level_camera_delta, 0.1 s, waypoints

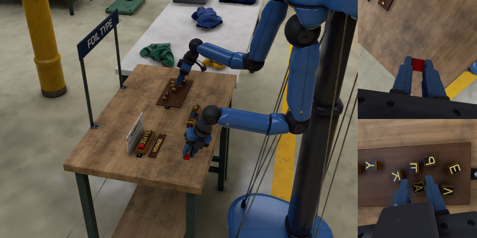R -15 1113 1973, -40 92 5, 14 1 99, 29. L 22 1091 1338, -39 91 13, 91 36 20, 21. Base. Camera 1171, -1 57 82, 100 2 0

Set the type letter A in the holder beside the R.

R501510499500499500500 L501500501501500500479 B501500500
